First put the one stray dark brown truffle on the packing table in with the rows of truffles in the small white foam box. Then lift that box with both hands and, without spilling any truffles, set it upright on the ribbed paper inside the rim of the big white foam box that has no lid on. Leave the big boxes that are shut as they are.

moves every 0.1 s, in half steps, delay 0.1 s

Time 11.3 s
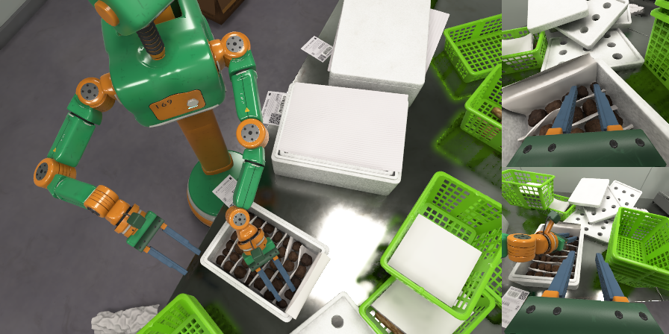C566 R445703280570553453444500417040e361687333 L494740265543554428414500449031e481691355

R504514505 L487456512498500501500e529462496
R505520506 L483436520
R508526507 L480422527501498502508
R509532506500502500500 L495430546506490505500
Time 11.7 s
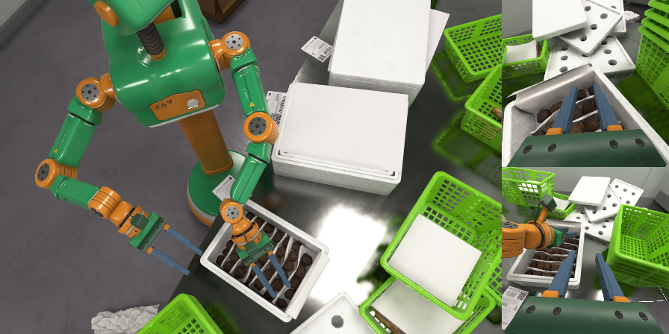C566 R446706280570553453444500417040e361688333 L491730267543554428414500449032e487684355

R509536506 L512450563510480510500
R509540506 L530476573512474513500
R509540506 L538498574515474514500
R509538506499502498500 L542506576515472514500
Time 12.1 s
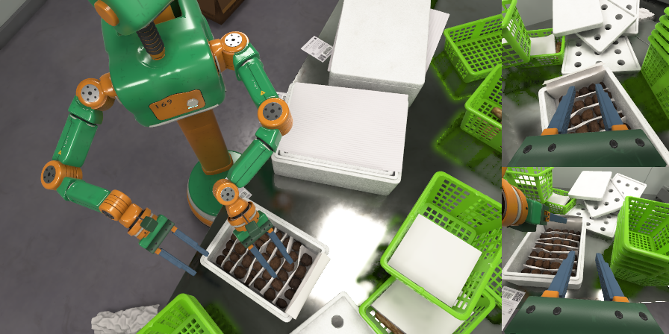C566 R448715280570553452444500417040e362692334 L495721280548562438422498437039e496675357

R509534506 L542508576515470514500
R506528505 L540508573515472514500
R504522505 L536508565514474512500
R502516503 L527506550512480509500
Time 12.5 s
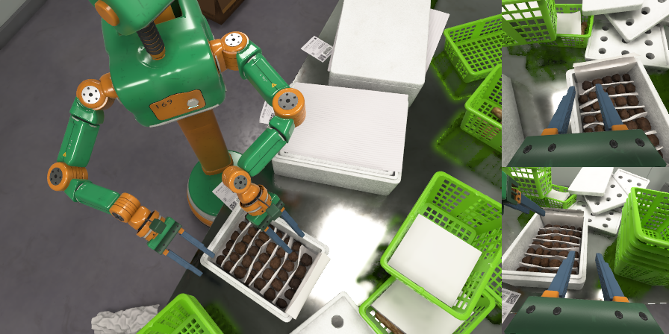C566 R449722281570552452443500418040e363696336 L504723295551573455436498423039e504674362

R502510503 L515502534509488506500
R500506503 L507500520504494502500
R500500503
R500498503
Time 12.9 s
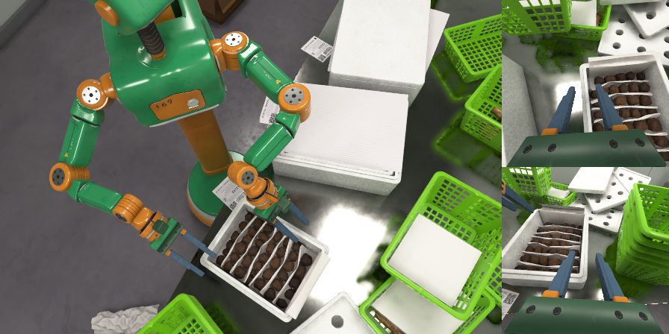C566 R450724281570553452443500418040e364698336 L507723301552577462442499418039e507673364

hold
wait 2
L500502500
R499498506
hold
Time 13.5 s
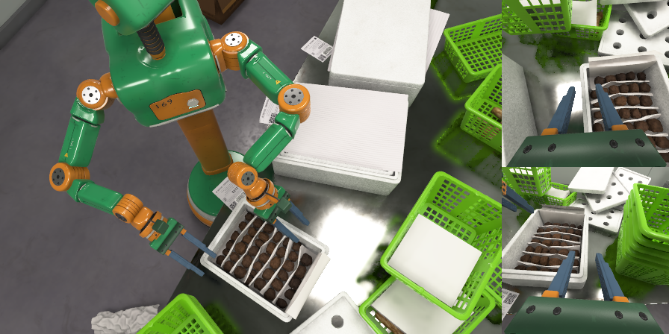C566 R450724281570553451443500418040e364698336 L507724300552577463442500418039e507673364

hold
hold
R512518493 L510518497500498500500
R524536485501500502494 L521538492502498499494
R527546482 L524548489
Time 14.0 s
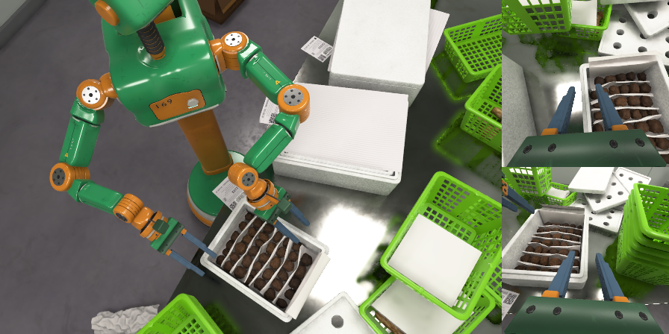C566 R451725281570553452443500418040e365698336 L508725300553577463443500418039e507674364

R524546485500500500500 L520546493
R517542492 L512542496
R510534497 L506534501
R504518499500500500500 L501518502
